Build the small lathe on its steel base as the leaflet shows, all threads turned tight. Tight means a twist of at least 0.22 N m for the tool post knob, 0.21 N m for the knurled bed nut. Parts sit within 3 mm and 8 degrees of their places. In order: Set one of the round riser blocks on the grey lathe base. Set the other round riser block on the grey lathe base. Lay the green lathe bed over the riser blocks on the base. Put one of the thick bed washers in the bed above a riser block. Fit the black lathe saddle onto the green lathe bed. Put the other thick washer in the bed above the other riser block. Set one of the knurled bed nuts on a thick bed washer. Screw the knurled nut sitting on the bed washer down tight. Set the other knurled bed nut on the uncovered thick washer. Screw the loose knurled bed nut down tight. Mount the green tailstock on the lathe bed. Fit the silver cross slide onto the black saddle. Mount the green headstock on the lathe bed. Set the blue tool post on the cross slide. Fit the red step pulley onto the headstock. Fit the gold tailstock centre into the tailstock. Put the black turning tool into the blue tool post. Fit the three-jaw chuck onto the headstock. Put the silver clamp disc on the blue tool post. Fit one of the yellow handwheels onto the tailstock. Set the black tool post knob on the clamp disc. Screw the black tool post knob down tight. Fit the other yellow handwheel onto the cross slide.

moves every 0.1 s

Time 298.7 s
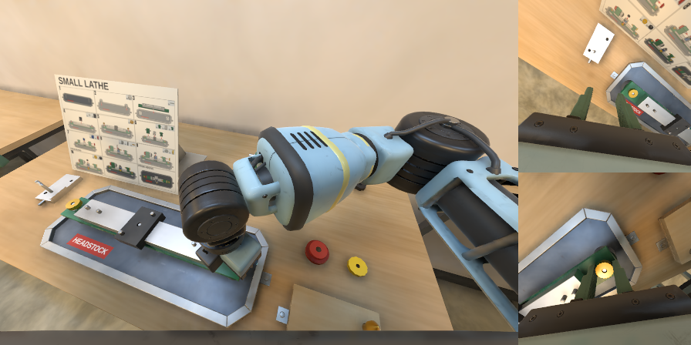C546 R486592283501600501574500433029e560536304 L355561322500600500599500512042e358526248 E500546

R500500500500519500500
hold
R500500500500502500500
hold
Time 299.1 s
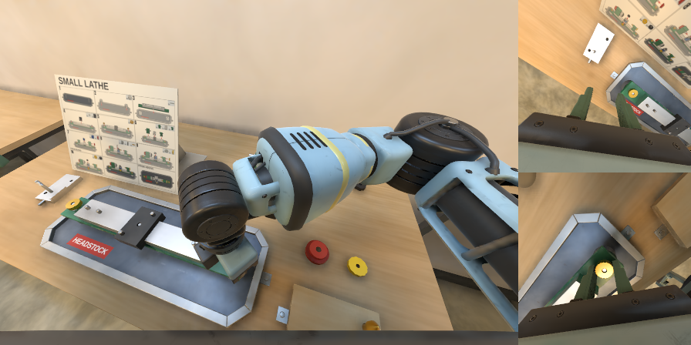C546 R486592283501600501562500421029e560536304 L355561322500600500599500512042e358526248 E500546

hold
R500500500500501500513
hold
hold
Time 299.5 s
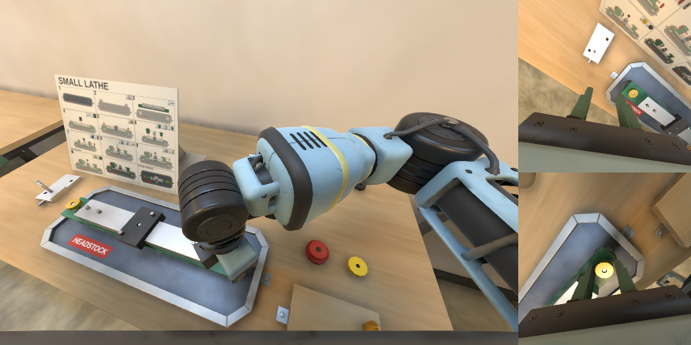C546 R486592283501600501561500421042e560536304 L355561322500600500599500512042e358526248 E500546

hold
R500498500
R500491500
R503485502
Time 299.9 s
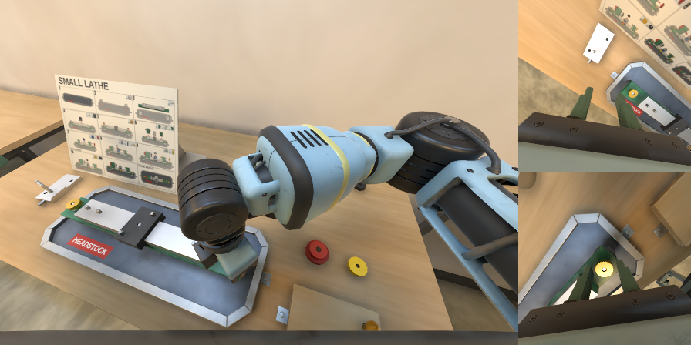C546 R486590283501600501561500421042e560536304 L355561322500600500599500512042e358526248 E500546

R509484510500501499500
R517487519501502498524
R527489531501503498500e528488498
R535491539501504497500
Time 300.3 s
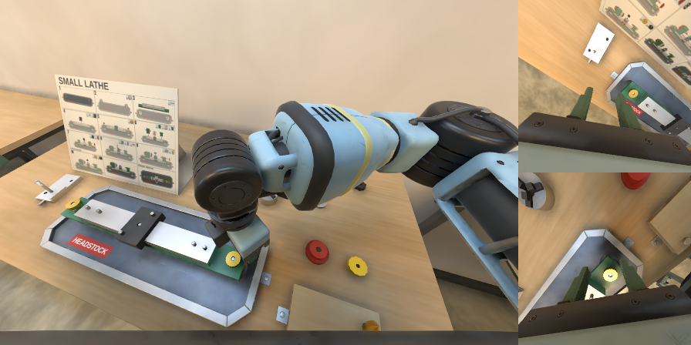C546 R493584291503600502559500419062e568532303 L355561322500600500599500512042e358526248 E500546

R539493543502504497500
R538494542502504496500
R537494542502504496500
R537495542502504496500
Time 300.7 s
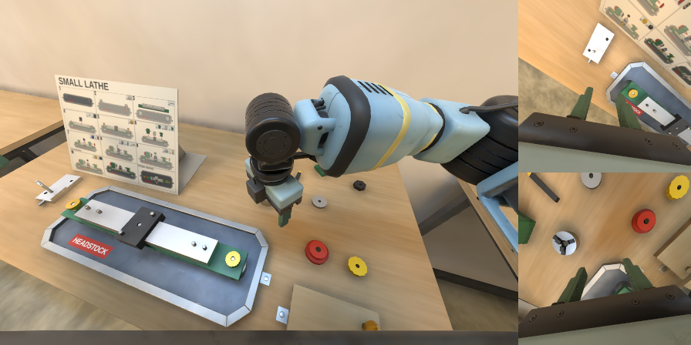C546 R510581309508600503554498416066e582530301 L355561322500600500599500512042e358526248 E500546

R538496543502504496500
R538495542502504497500
R538495542503505497500e518493493
R537495542503505496500
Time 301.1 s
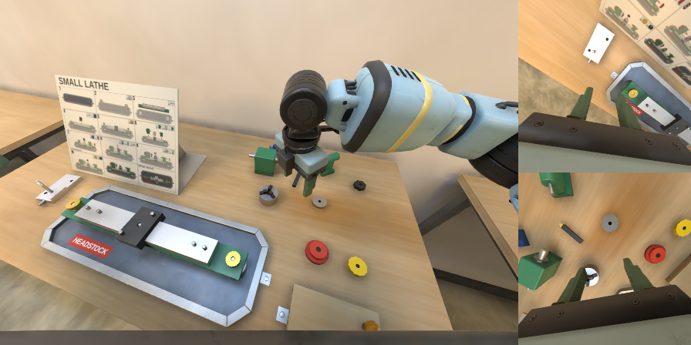C546 R526580327513599505548498412066e592528298 L355561322500600500599500512042e358526248 E500546

R537495543503504496500
R538496543503504497500
R538497543503504497500
R538498542503504496500
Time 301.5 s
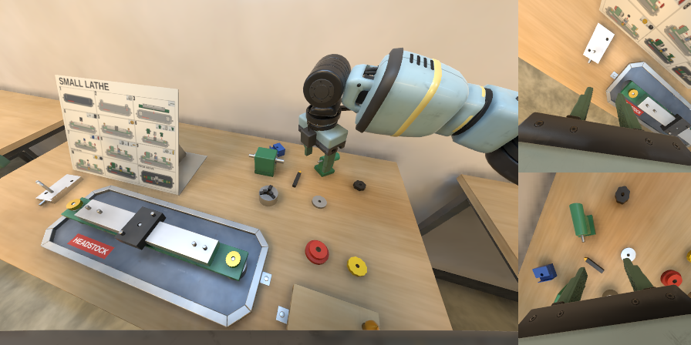C546 R543578345519598508542499409066e595528296 L355561322500600500599500512042e358526248 E500546

R536501541502504496500
R531504536502504497500e495498502
R521509526e497501501
R512511515502501499500
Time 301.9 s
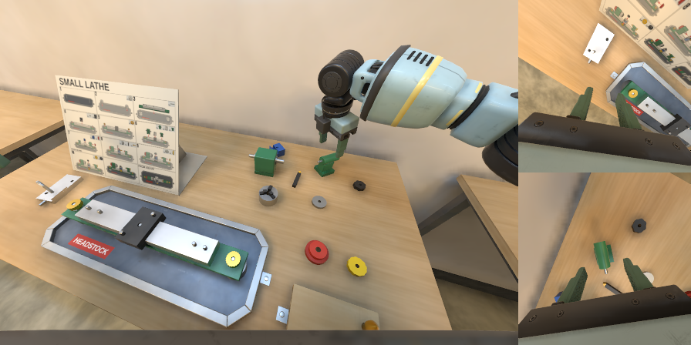C546 R556580360523597509538499407066e594528297 L355561322500600500599500512042e358526248 E500546

R505510506
R501503502
hold
hold
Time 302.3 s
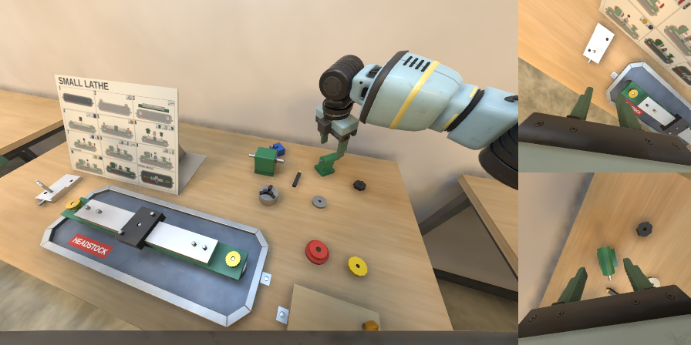C546 R558582362524597510537500407066e594529297 L355561322500600500599500512042e358526248 E500546

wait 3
R499500500
hold
hold
R502508499
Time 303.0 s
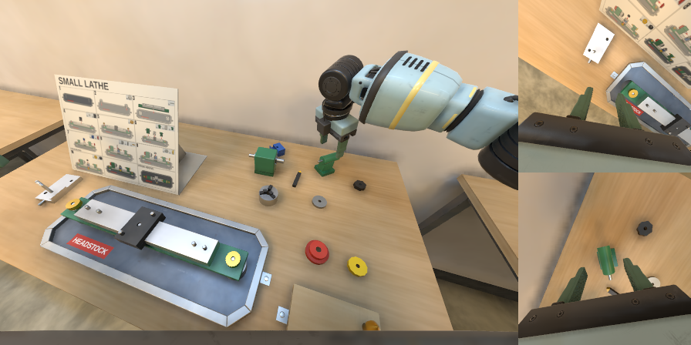C546 R557582362524597510537500407066e594529297 L355561322500600500599500512042e358526248 E500546

R504516499
R504525499
R502530500
R500533500
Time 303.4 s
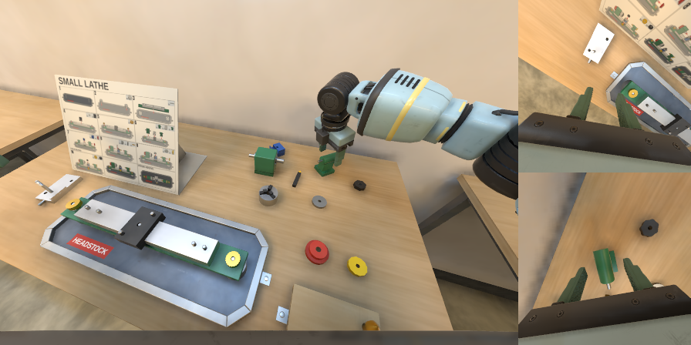C546 R558592361524597510537500407066e595534297 L355561322500600500599500512042e358526248 E500546

R500531500
R499526500e498510501
R500520500e498506501
R500512500
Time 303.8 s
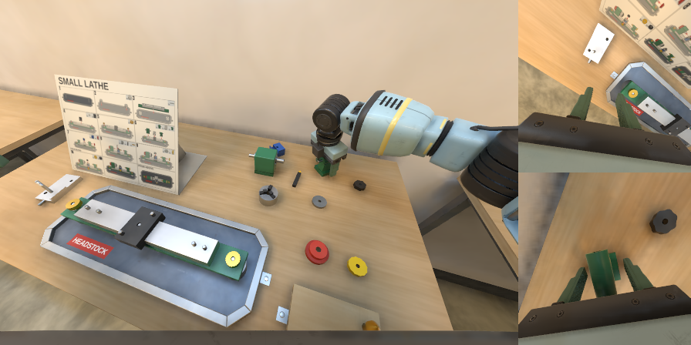C546 R558603361524597510538500407066e595539297 L355561322500600500599500512042e358526248 E500546

R500506500
hold
hold
R500499500500500500460
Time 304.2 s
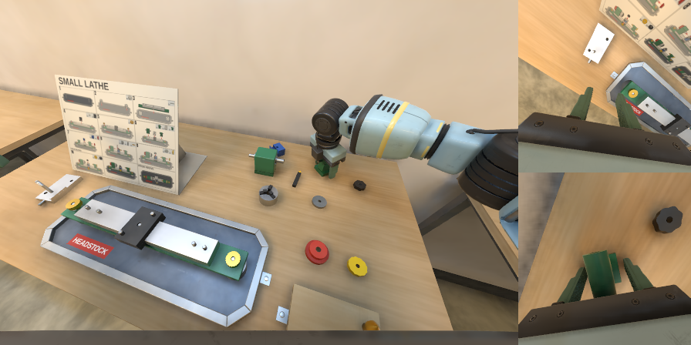C546 R558604361524597510538500407066e595540297 L355561322500600500599500512042e358526248 E500546

R500499500500500500460
R500500500500500500460
R500500500500500500490
R500500500500500500490
R500500500500500500490
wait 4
R500492500
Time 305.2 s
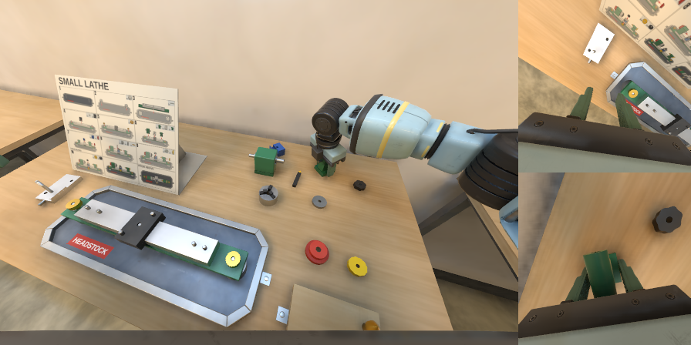C546 R558604361524597510538500407048e595540297 L355561322500600500599500512042e358526248 E500546

R499484499
R495480496500496500500
R488482490498491501500
R477483481496482502500
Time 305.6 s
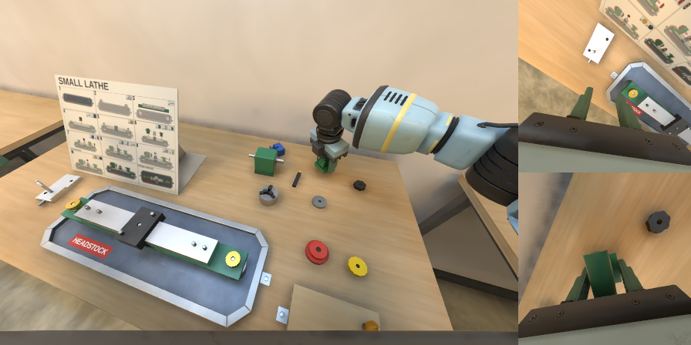C546 R556598359523597510543499410048e596537297 L355561322500600500599500512042e358526248 E500546

R466483473494474502500
R460485468494470502500e500491499
R459487466495468503500e497491501
R459489466495468503500e495495502
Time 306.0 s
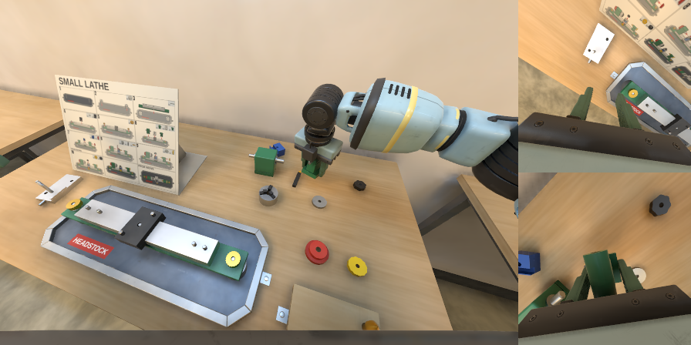C546 R540592347515598510576495436048e596533297 L355561322500600500599500512042e358526248 E500546

R459490466495468503500e492496503
R459490467496468503500e489495504
R459489467498468504500
R459490466498468504500
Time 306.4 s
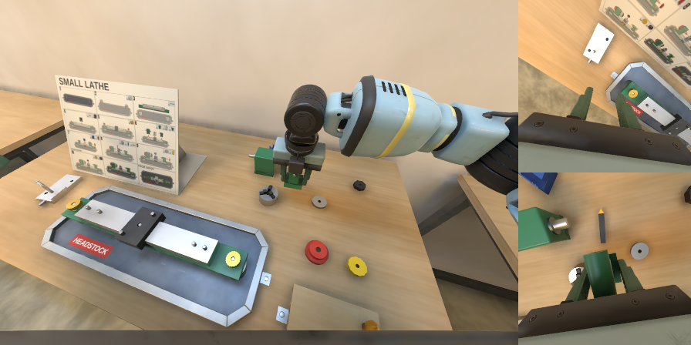C546 R523588333505599509598497479048e592532298 L355561322500600500599500512042e358526248 E500546

R459489467499468504500
R459490467500467503500
R459490467501468503500e478496506
R460490467501468504500e478494505
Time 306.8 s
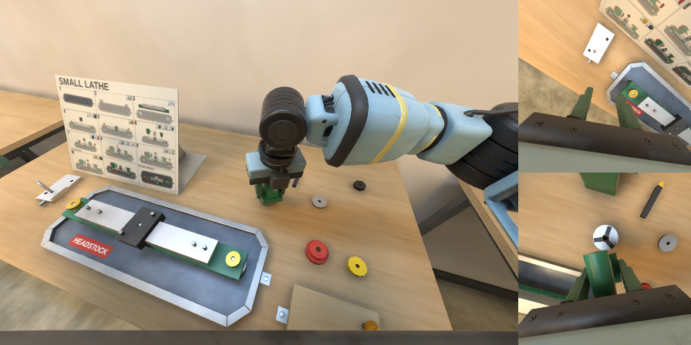C546 R505583318496599509596502527048e583531301 L355561322500600500599500512042e358526248 E500546

R460489467502468504500
R459489467503468504500
R459491467504468503500
R459492467504469504500
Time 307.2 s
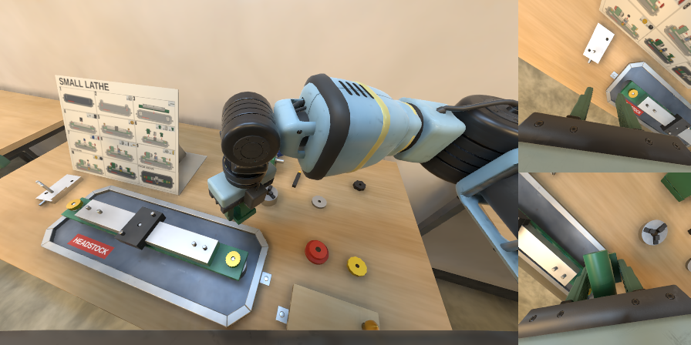C546 R489580306487599509577504564048e572530303 L355561322500600500599500512042e358526248 E500546

R460493468505469504500
R465496471505472504500
R469499474505476503500e475499500
R478505482504483502500e483501500
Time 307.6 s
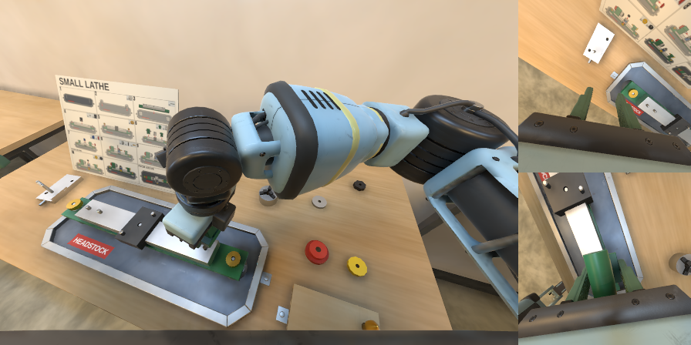C546 R471578292478597508539501592048e559530303 L355561322500600500599500512042e358526248 E500546

R487508490502490502500e491504500
R495507496501496501500
hold
R501501500
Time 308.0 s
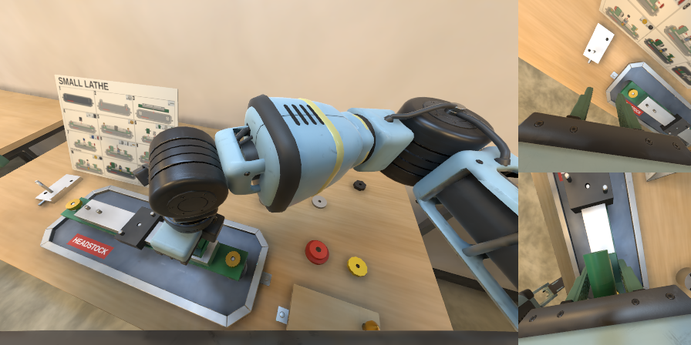C546 R468580289475597508530500595048e556531303 L355561322500600500599500512042e358526248 E500546

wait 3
R500499500
hold
hold
R500504500500501500500
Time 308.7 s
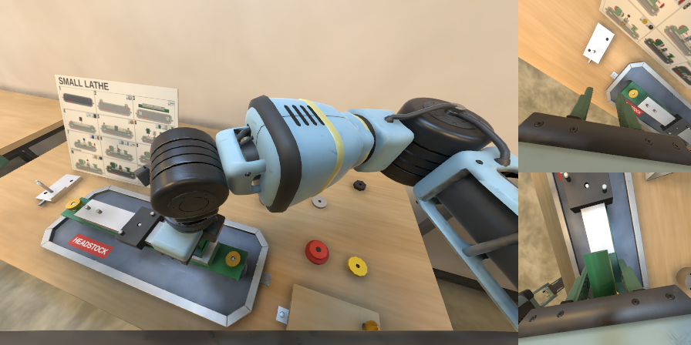C546 R468580289476597508530500595048e557531303 L355561322500600500599500512042e358526248 E500546

R501509500
R501511500
R501510500
R500509500
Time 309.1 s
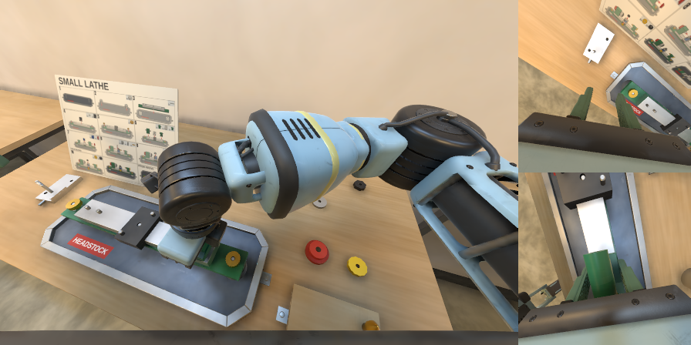C546 R468585289476597508531500595048e557534303 L355561322500600500599500512042e358526248 E500546

R500507500
R500503500
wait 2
R500501500
R500501500500500500513
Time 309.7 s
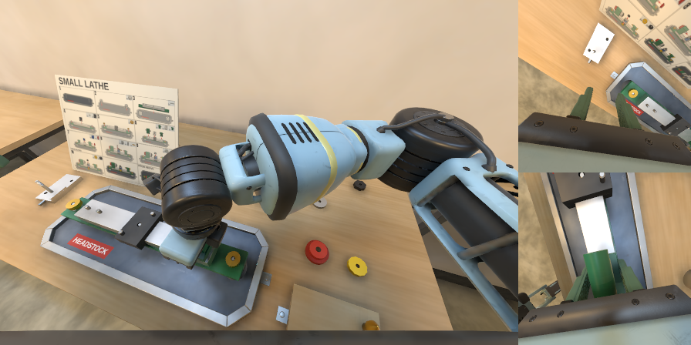C546 R468586289476597508531500595048e557535304 L355561322500600500599500512042e358526248 E500546

hold
hold
hold
R500498500 L500500500500499500500
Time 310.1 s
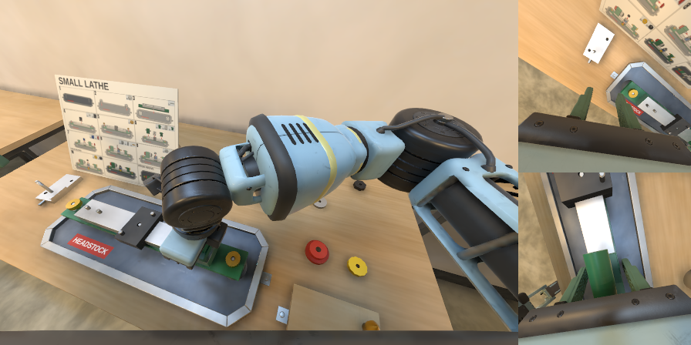C546 R468586289476597508531500595061e557535303 L355561322500600500599500512042e358526248 E500546

R500490500 L499501501500492500500
R500479500 L499501502500484500500
R500467500 L499502503500476500500
R501462500 L498503503500470500500
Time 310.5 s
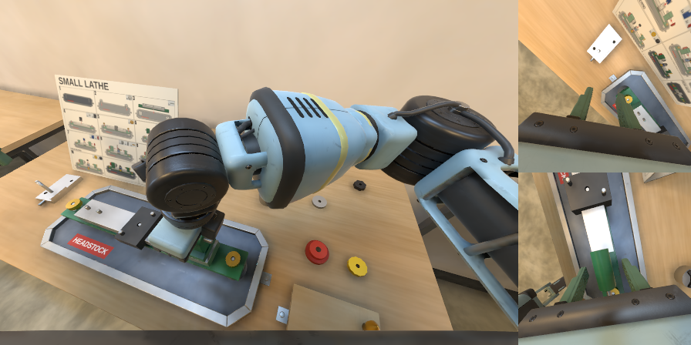C546 R468576289475597508531500595061e557530303 L355562323500600500592500538042e358526248 E500546

R505468500500500499500e503480498 L497504503500467500500
R513478501e509484498 L497503504500466500500
R529486504499500497500 L498503504500466499500
R545490506498500496500 L499504504500466499500
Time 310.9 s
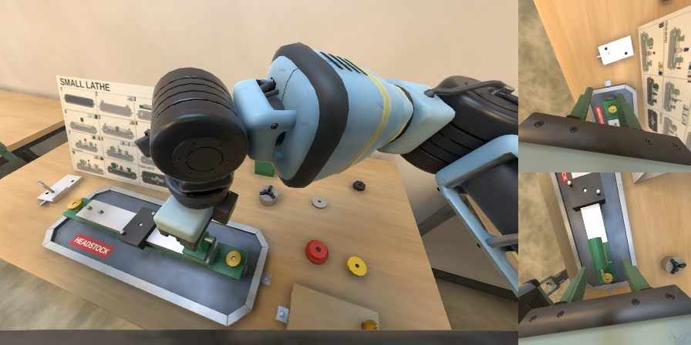C546 R477567291478597507531500595061e562525303 L353564325500600500563500578042e359527250 E500546

R554493507498500495500 L498504504500466500500
R556494507499500495500 L498502504500467500500
R557495507499500494500 L498503504500466500500
R556496507498500494500e548498488 L498503504500466500500
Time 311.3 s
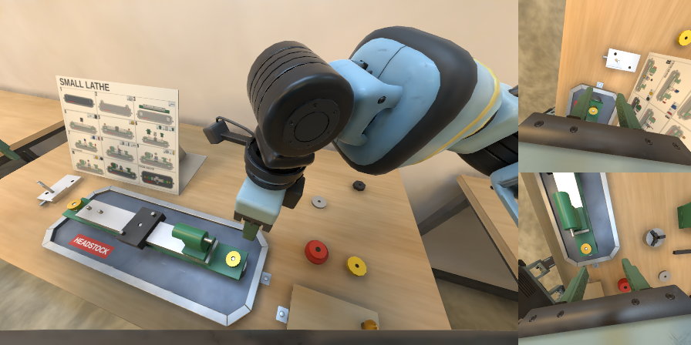C546 R501565294486599505531500595061e582525301 L353565326500600500517500599042e359527251 E500546

R556496508498500494500e548497485 L497503503500467500500e501498503
R556496508498500494500 L497503503499467499500
R556496507498500494500 L498503504500466499500
R556497507498500494500 L498504504500466500500
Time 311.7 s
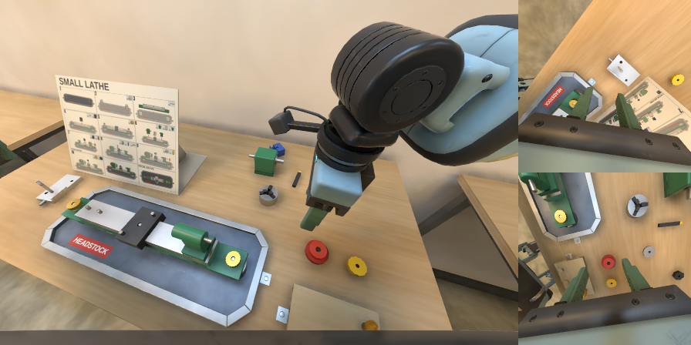C546 R525563296493600502531500595061e602525293 L351566328500600500468500595042e360526252 E500546

R553496507498500495500 L498503504500466500500
R548496506499500495500 L498503504500467500500e502497503
R535497505499500496500 L497503503500467500500e501497503
R522498503 L497503503500466500500
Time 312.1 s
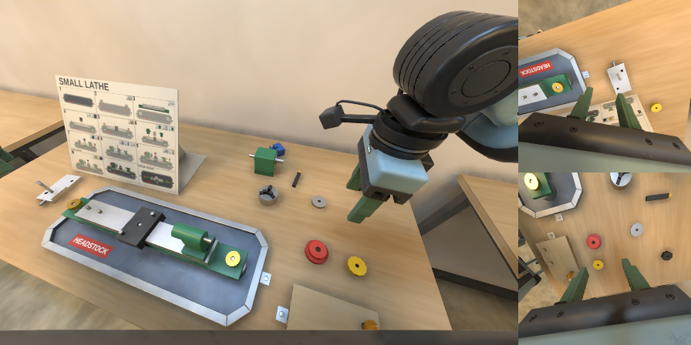C546 R543561299499600500531500595061e616527284 L350568329500600500427500568042e360526254 E500546

R509499502500500498500 L497504504500466499500
L497504504500466499500
R500500500 L498503504500466499500
L498503503499469500500e503496504
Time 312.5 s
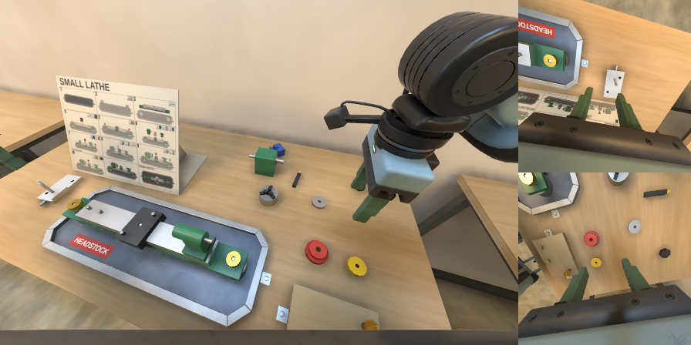C546 R545561299500600500531500595061e617526282 L349569331500600500403500524042e361527255 E500546

L499502502499481500500
L500500501500493500500
L500500500
hold
hold
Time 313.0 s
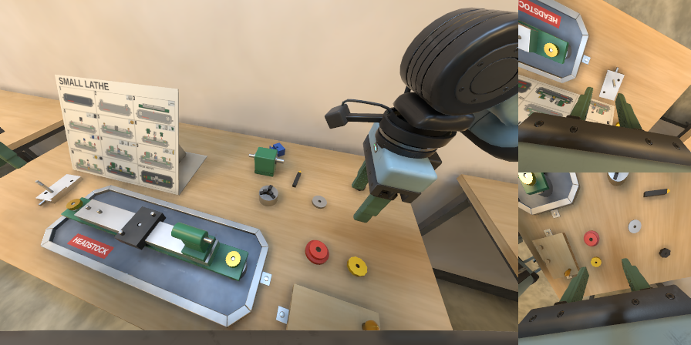C546 R545561299500600500531500595061e617526282 L349569331500600500401500513042e361525256 E500546

hold
L499501502500486500500
L498503503500472500500
L498503504500467500500
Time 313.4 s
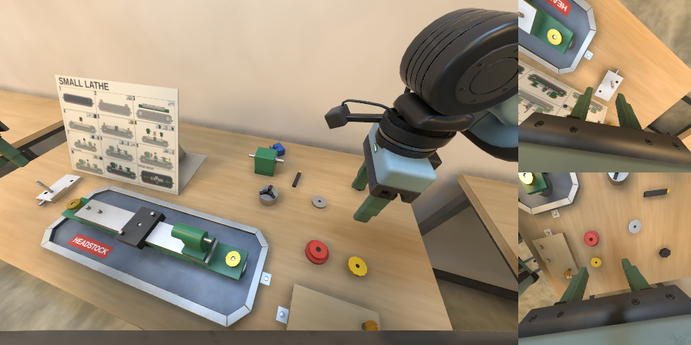C546 R545561299500600500531500595061e617526282 L349570332500600500400500493042e362526257 E500546

L498503504500466500500
L498503504500466500500
L498504503500467499500
L497503504500467499500
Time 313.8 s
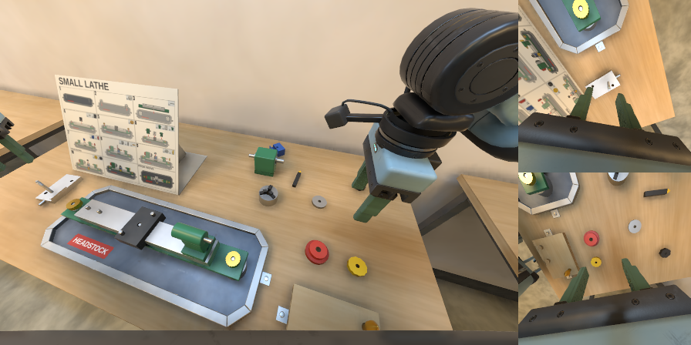C546 R545561299500600500531500595061e617526282 L348571333500600500419500441042e362526258 E500546

L497503504500466500500e503496504
L498503504500466500500
L498503503500467500500
L498504503500466499500
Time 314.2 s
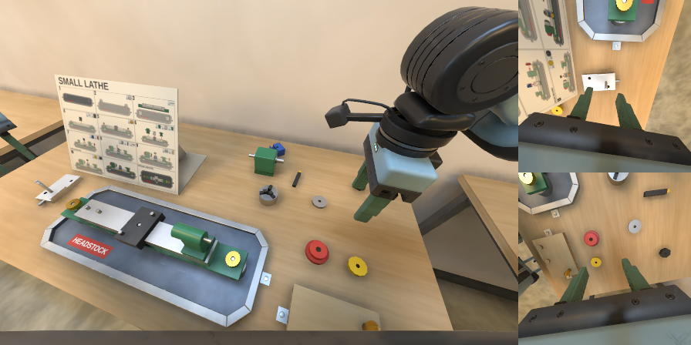C546 R545561299500600500531500595061e617526282 L347573335500600500457500410042e363525260 E500546

L497504504500466500500
L497503504500466500500
L498503504500466500500
L498503504500466499500
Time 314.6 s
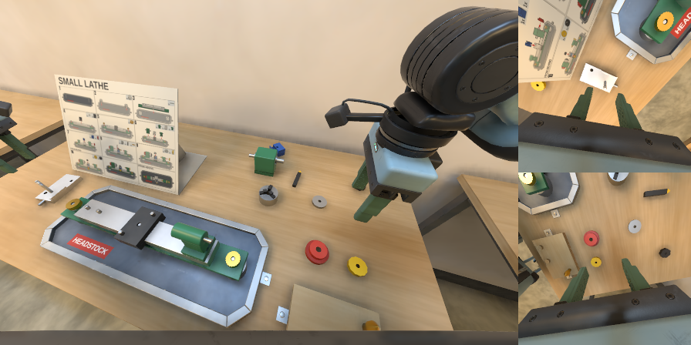C546 R545561299500600500531500595061e617526282 L346574337500600500507500400042e364526262 E500546

L498503504500466500500e503499503
L498503504500467500500e503496505
L498503504500467500500
L498503503500466499500
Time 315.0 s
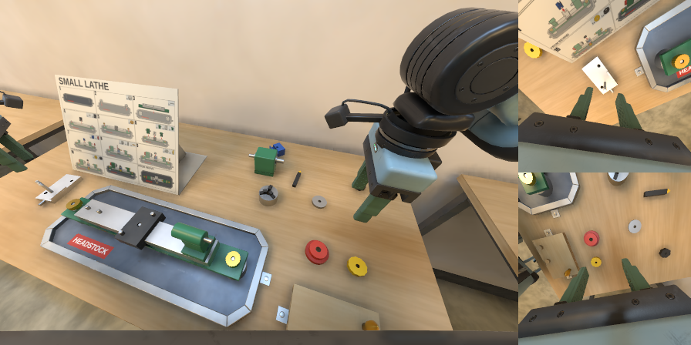C546 R545561299500600500531500595061e617526282 L345575338500600500554500416042e366526264 E500546

L497504503500466499500
L497503504500466500500
L498504504500467500500
L498506504500467500500
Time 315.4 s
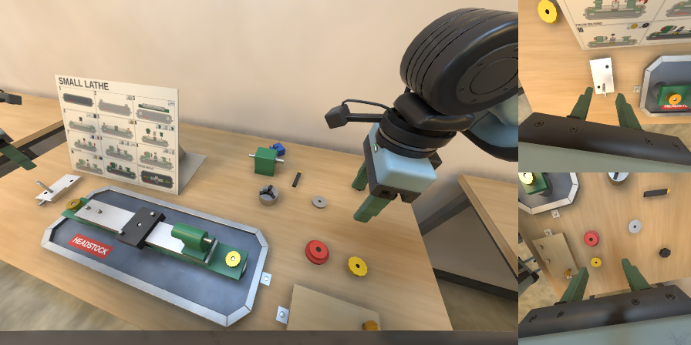C546 R545561299500600500531500595061e617526282 L344577340500600500587500452042e367527266 E500546

L498508503500468500500
L499514503500476500500e501503503
L499518502500486500532e500502502
L499514501e500502501
